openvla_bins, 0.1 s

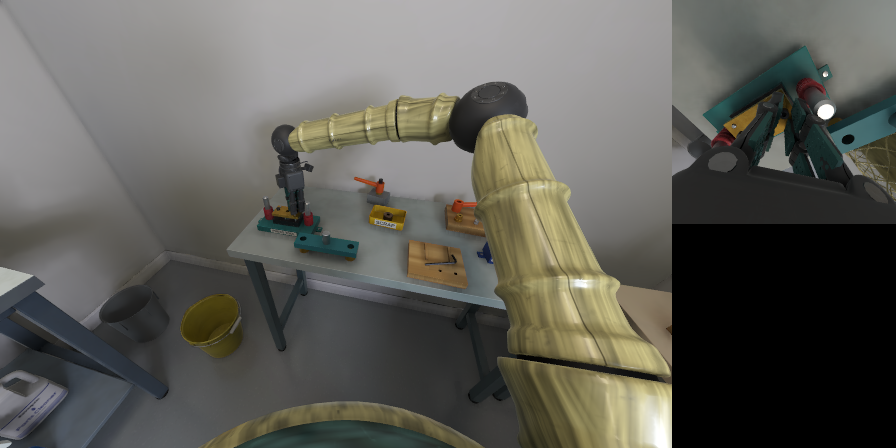R -141 -61 792, 1 78 62, 48 55 -69, 14. Camera 1384, 0 -79 -62

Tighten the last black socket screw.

129 128 128 127 97 102 32
